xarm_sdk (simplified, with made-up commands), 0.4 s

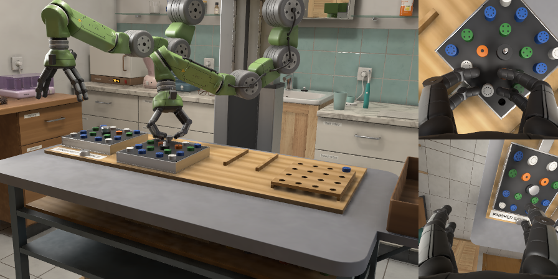R 581 -366 171, 0 0 -100, -26 97 0, 126, tips 18 -74 147, 18 74 147, -18 74 147, -18 -74 147. L 502 3 60, 26 27 -93, 72 -70 0, 27, tips 18 22 130, 18 -21 131, -18 -22 130, -18 22 130. Base. Camera 1613 719 390, -86 -45 -24, -47 88 3
right.set_servo_cartesian([581.1, -365.6, 170.7, 179.9, -0.1, -165.0])
right.set_gripper_position(850)
right.move_thumb(18.4, -73.8, 146.7)
right.move_index(18.4, 73.7, 146.7)
right.move_middle(-18.4, 73.7, 146.7)
right.move_ring(-18.4, -73.7, 146.7)
left.set_servo_cartesian([501.5, 3.2, 60.3, -179.8, -22.3, 45.7])
left.set_gripper_position(181)
left.move_thumb(18.4, 21.6, 130.2)
left.move_index(18.4, -21.3, 130.8)
left.move_middle(-18.4, -21.8, 130.5)
left.move_ring(-18.4, 21.9, 130.4)
base.move(0.0, 0.0, 0.0)

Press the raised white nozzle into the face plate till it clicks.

right.set_servo_cartesian([581.1, -365.4, 170.8, 180.0, -0.1, -165.0])
left.set_servo_cartesian([502.0, 5.0, 77.2, -179.8, -22.3, 45.7])
left.set_gripper_position(110)
left.move_thumb(18.4, 16.6, 130.2)
left.move_index(18.4, -16.3, 130.8)
left.move_middle(-18.4, -15.9, 130.5)
left.move_ring(-18.4, 16.0, 130.5)
base.move(0.0, 0.1, 0.0)
